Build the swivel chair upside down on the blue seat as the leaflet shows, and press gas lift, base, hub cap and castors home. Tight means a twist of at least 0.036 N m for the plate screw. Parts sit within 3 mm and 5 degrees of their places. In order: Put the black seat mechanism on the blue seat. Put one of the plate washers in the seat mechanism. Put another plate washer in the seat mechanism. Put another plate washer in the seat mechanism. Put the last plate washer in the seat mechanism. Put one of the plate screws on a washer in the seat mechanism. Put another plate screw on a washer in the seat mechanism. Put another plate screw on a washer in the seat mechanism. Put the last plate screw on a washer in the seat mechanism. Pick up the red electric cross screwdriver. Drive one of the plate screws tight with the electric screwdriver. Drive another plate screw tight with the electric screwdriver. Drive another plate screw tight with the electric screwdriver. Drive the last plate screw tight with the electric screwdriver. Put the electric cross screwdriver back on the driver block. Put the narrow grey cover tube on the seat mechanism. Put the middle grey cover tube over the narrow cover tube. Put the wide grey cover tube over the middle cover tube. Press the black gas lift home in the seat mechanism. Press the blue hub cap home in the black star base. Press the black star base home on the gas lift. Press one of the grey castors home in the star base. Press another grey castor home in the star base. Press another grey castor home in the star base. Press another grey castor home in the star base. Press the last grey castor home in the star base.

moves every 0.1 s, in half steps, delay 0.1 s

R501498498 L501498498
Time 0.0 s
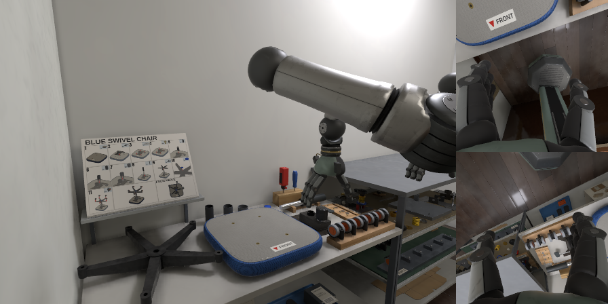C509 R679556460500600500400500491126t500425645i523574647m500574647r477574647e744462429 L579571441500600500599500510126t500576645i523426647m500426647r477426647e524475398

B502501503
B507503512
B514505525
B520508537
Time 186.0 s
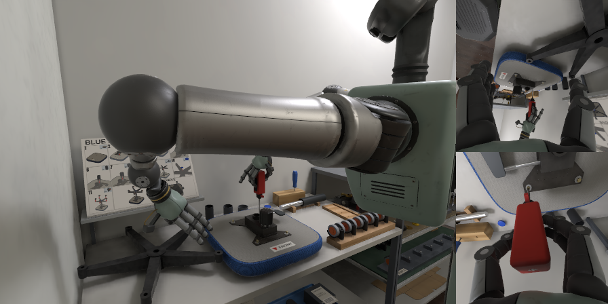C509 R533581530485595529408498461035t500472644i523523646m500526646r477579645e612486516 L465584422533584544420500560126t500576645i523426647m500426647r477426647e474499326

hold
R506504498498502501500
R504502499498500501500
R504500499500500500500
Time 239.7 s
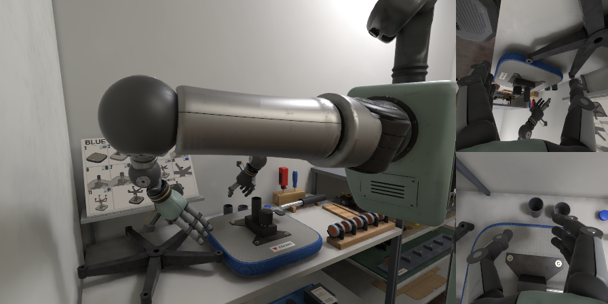C509 R508597537465579550582500557067t500457645i523542647m500542647r477542646e599502514 L465584422532584544420500560126t500576645i523426647m500426647r477426647e474500325

R462566570498514499500
R468562560498514499500
R476550543498510501500
R484532527499506502500
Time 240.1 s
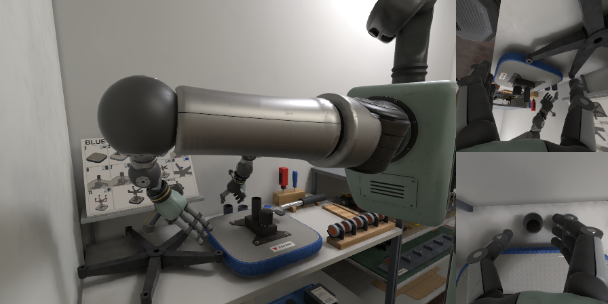C509 R499612552472581552588500548067t500457645i523542647m500542647r477542646e586515506 L465584422532584544420500560126t500576645i523426647m500426647r477426647e474500325

R493518514500504500500
hold
hold
hold
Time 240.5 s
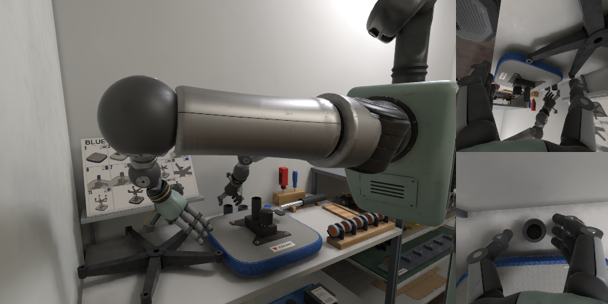C509 R498615554473581552589500546067t500457645i523542647m500542647r477542646e582521501 L465584422532584544420500560126t500576645i523426647m500426647r477426647e474500325

hold
R503504503
R504512507
R504520507
R504524507
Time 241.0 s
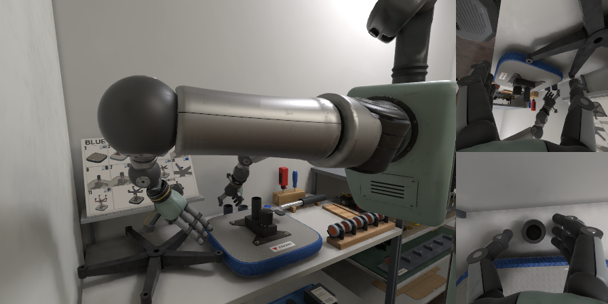C509 R498617555473581552589500546067t500457645i523542647m500542647r477542646e581522501 L465584422532584544420500560126t500576645i523426647m500426647r477426647e474500325

R502528501
R502528499
R504522499
R503516497
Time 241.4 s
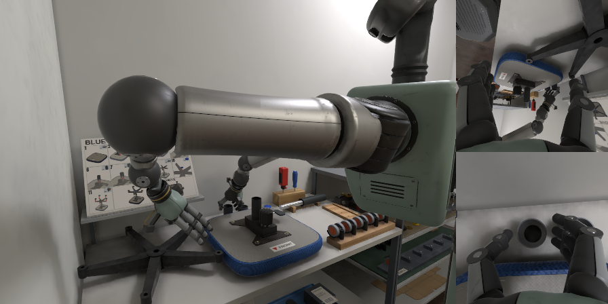C509 R498623556473581552589500546067t500457645i523542647m500542647r477542646e580527498 L465584422532584544420500560126t500576645i523426647m500426647r477426647e474500325

hold
R504500499
hold
hold
hold
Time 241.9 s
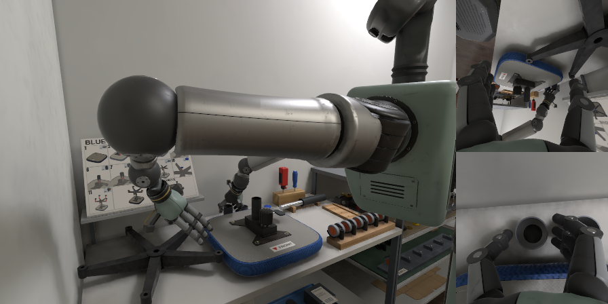C509 R498625556473581552589500546067t500457645i523542647m500542647r477542646e579529497 L465584422532584544420500560126t500576645i523426647m500426647r477426647e474500325

hold
R506498498
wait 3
Rt500504500i500497500m500497500r500496500
Rt500507500i500493500m500493500r500493500
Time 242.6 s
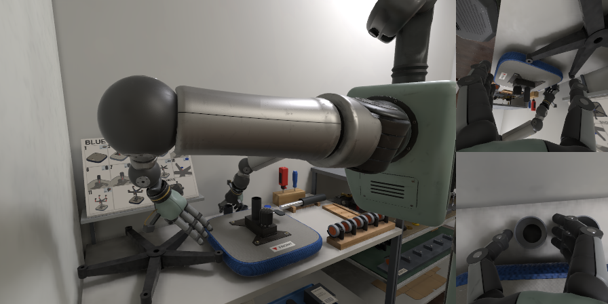C509 R498625556473581552589500546067t500457645i523542647m500542647r477542646e580529497 L465584422532584544420500560126t500576645i523426647m500426647r477426647e474500325

Rt500510500i500490500m500490500r500490500
Rt500512500i500488500m500489500r500489500
Rt500502500i500499500m500499500r500499500
Rt500505499i500498499m500497499r500498500
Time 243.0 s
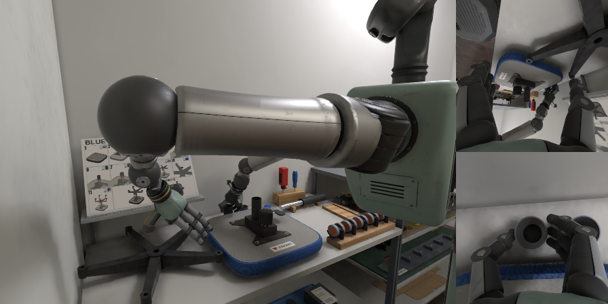C509 R498625556473581552589500546047t500467645i523531647m500532647r477531646e579529497 L465584422532584544420500560126t500576645i523426647m500426647r477426647e474500325

Rt500499500i500498500m500499500r500498500
Ri500495500m500499500r500495500
Rt500499500
Rt500502500i500501500m500499500r500501500
Rt500507499i500499500m500496499r500499500
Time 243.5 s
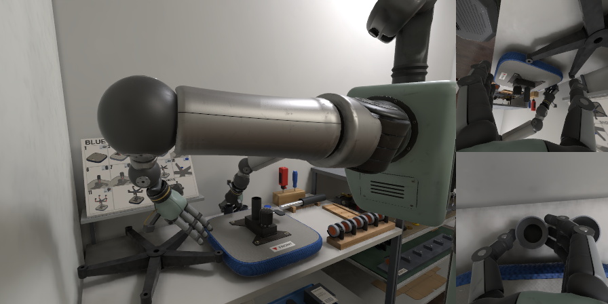C509 R498625556473581552589500546048t500467645i523528647m500532647r477528646e580529497 L465584422532584544420500560126t500576645i523426647m500426647r477426647e474500325

Rt500510498i500498499m500494499r500498499
Ri500497499
Rt500508499i500497500m500493499r500497500
Ri500497500m500492499r500497500
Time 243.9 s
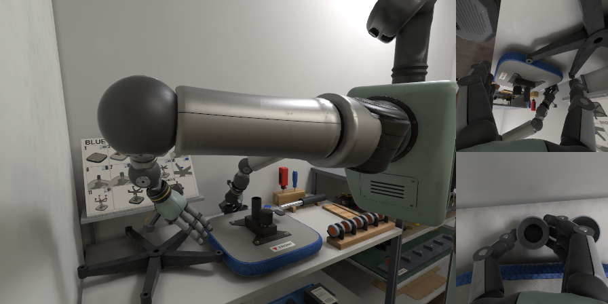C509 R498625556473581552589500546044t500470644i523527646m500532647r477527646e580529497 L465584422532584544420500560126t500576645i523426647m500426647r477426647e474500325

Rm500491499
Rt500508498
R504496499
R504494499
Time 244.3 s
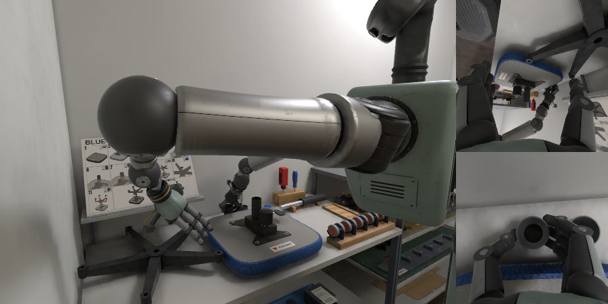C509 R498625556473581552589500546044t500470645i523526646m500532647r477527646e580529497 L465584422532584544420500560126t500576645i523426647m500426647r477426647e474500325

R503488497
R505478495
R508464492
R511448487
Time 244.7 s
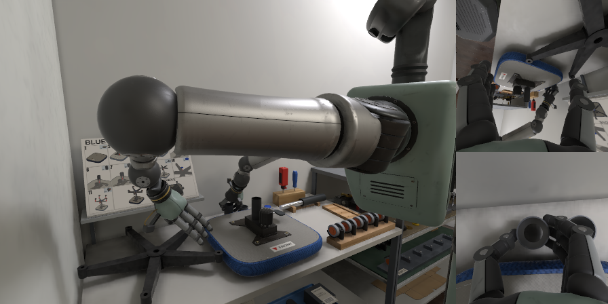C509 R498622555473581552589500546044t500470645i523526646m500532647r477527646e580527499 L465584422532584544420500560126t500576645i523426647m500426647r477426647e474500325

R516432475
R525418460
R531412446
R537410437
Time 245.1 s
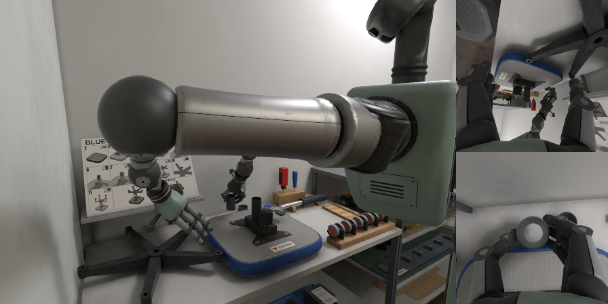C509 R502607549473581552589500546044t500470645i523526646m500532647r477527646e587515506 L465584422532584544420500560126t500576645i523426647m500426647r477426647e474500325

R541416429
R544420422499500498500
R545424420
R545430418e507446496
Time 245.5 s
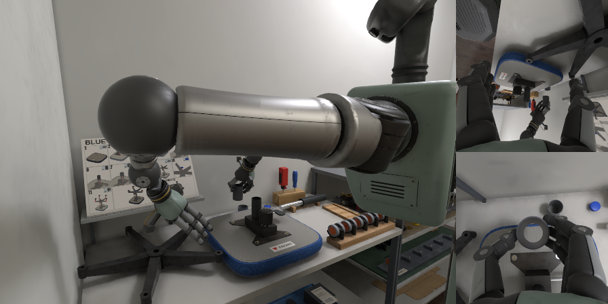C509 R511589533473581552589500546044t500470645i523526646m500532647r477527646e595501512 L465584422532584544420500560126t500576645i523426647m500426647r477426647e474500325

R548436413e495426483
R551444410499502496500e485404465
R551456412e480404456
R549472419e480422454
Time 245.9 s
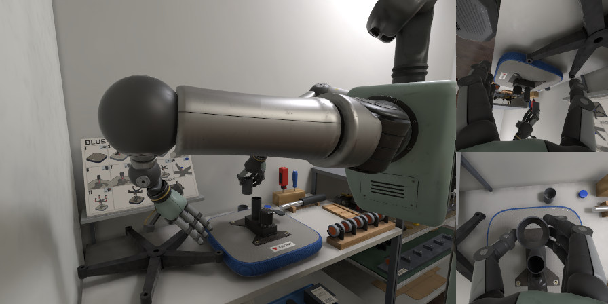C509 R521575513473581552589499546044t500470645i523526646m500532647r477527646e596484509 L465584422532584544420500560126t500576645i523426647m500426647r477426647e474500325

R540488434e483452465
R527500454e483478475
R518508473e484484479
R508508490e488486485
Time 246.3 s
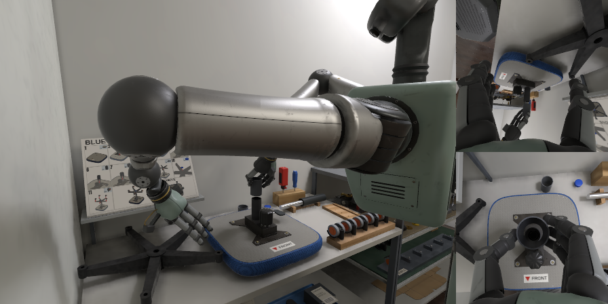C509 R528574501474581552589499546044t500470645i523526646m500532647r477527646e593472501 L465584422532584544420500560126t500576645i523426647m500426647r477426647e474500326

R503504497e494492491
R502502499498500499500e497498497
Re498502499
R502498501500500500500
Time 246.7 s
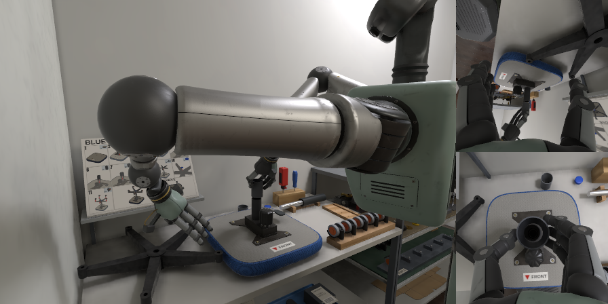C509 R529575500475582551589498546044t500470645i523526646m500532647r477527646e591470498 L465584422532584544420500560126t500576645i523426647m500426647r477426647e474500326

hold
R502500499
R499504498
R499508498501500502500
R501508498
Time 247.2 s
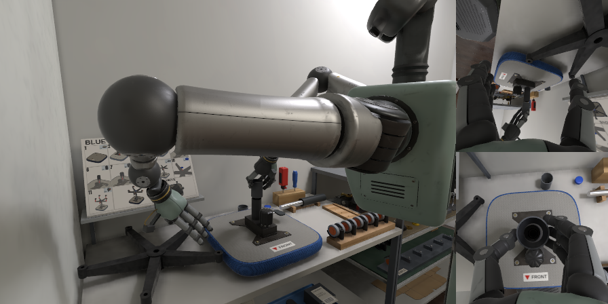C509 R528575500475582551589498546044t500470645i523526646m500532647r477527646e591470498 L465584422532584544420500560126t500576645i523426647m500426647r477426647e474500326

R502508499
R502506499
R502506499
R504506499
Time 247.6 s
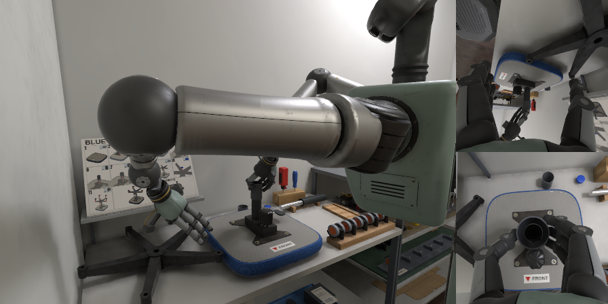C509 R528577500474582552589499546044t500470645i523526646m500532647r477527646e590472498 L465584422532584544420500560126t500576645i523426647m500426647r477426647e474500326

R504506501
R502506501
R502504499
hold
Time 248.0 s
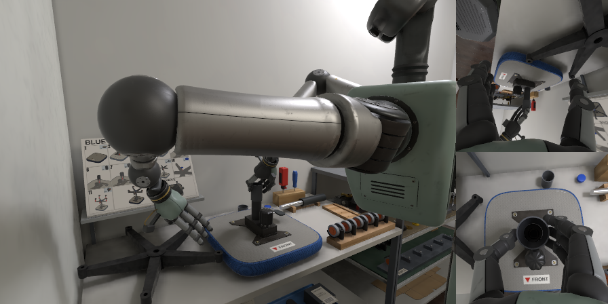C509 R528579500474582552589499546044t500470645i523526646m500532647r477527646e589473499 L465584422532584544420500560126t500576645i523426647m500426647r477426647e474500326

hold
hold
Rt500514497i500495499m500488497r500494499
R504500499t500521493i500490497m500483496r500490498
R504506499t500522492
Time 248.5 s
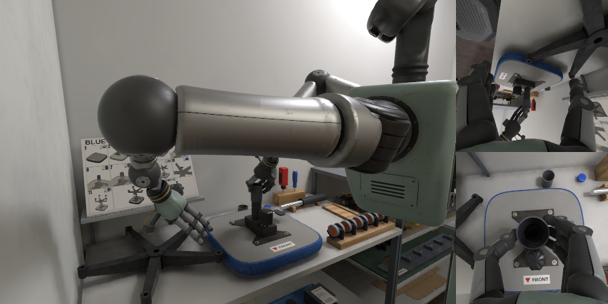C509 R528579500474582552589499546043t500471645i523526646m500532647r477526646e589473499 L465584422532584544420500560126t500576645i523426647m500426647r477426647e474500326

R504512499t500523492i500490497m500482495r500489497
R504520499m500481495
R504530499
R502536499
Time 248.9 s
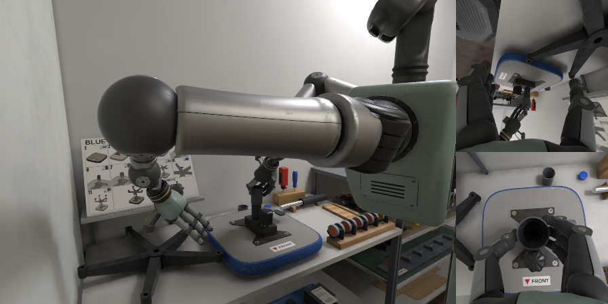C509 R528583499474582551589499546042t500471644i523525646m500532647r477525646e588475499 L465584422532584544420500560126t500576645i523426647m500426647r477426647e474500326

R502536499
R504540499
R504544499
R504544499
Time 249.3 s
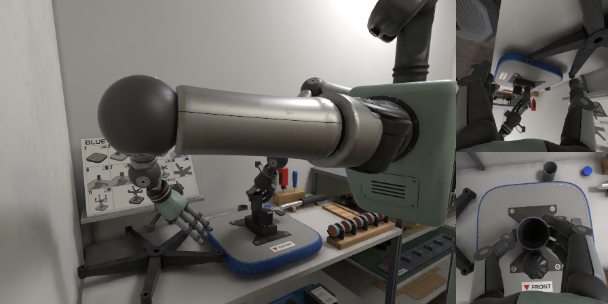C509 R528591499474581552589499546042t500471644i523525646m500531647r477525646e585480499 L465584422532584544420500560126t500576645i523426647m500426647r477426647e474500326

R504544499
R504540499
R504536499
R505528497
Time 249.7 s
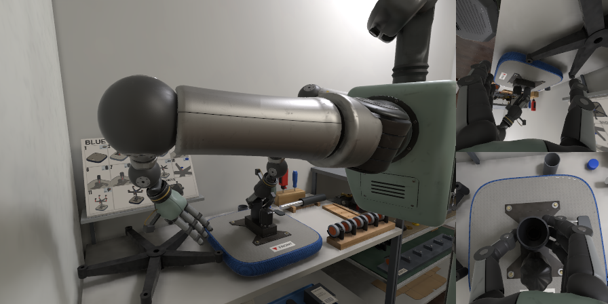C509 R528599500474582552589499546042t500471644i523525646m500531647r477525646e582487499 L465584422532584544420500560126t500576645i523426647m500426647r477426647e474500326

R505518497e497522503
R505514497e499518504
Re499512502
Rt500523492i500490498m500484497
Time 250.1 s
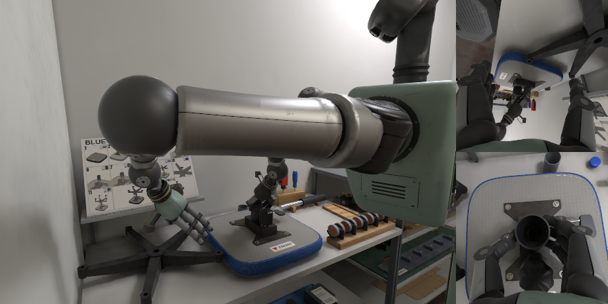C509 R528600500474581552589499546042t500471644i523525646m500531647r477525646e582489500 L465584422532584544420500560126t500576645i523426647m500426647r477426647e474500326

hold
Rt500518495i500492499m500488498r500492499
Rt500506499i500497500m500496500r500497500
Rt500499500i500500499m500499500r500500501
Ri500500499m500500499r500501500
R504508499t500499500i500500499m500501500
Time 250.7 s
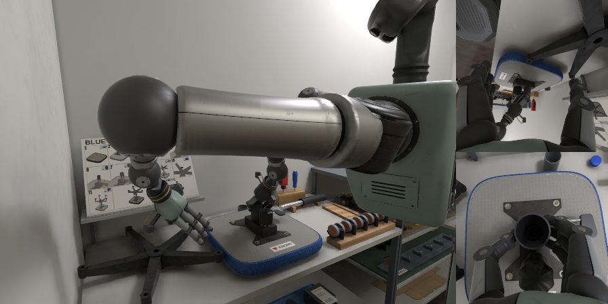C509 R528601499474582552589499546045t500470644i523527646m500533647r477526646e582490500 L465584422532584544420500560126t500576645i523426647m500426647r477426647e474500326

Ri500501500m500501500
Rt500498500i500502500m500503500r500503500
Rt500493500i500509500m500506500r500509500
Rt500488500i500514500m500509500r500512500
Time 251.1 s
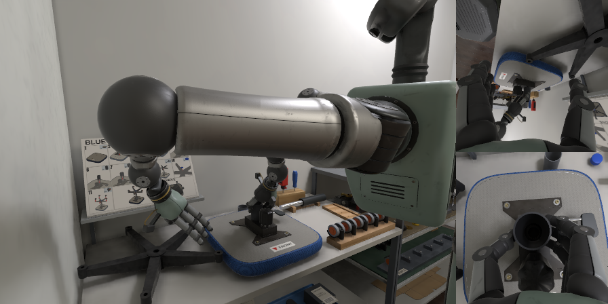C509 R528602499475582552589499546049t500468645i523529646m500535647r477528646e582490500 L465584422532584544420500560126t500576645i523426647m500426647r477426647e474500326

Rt500487500i500515500m500510500r500514500
Rt500488501i500512501m500511500r500513501
hold
Rt500495500m500503500r500505500
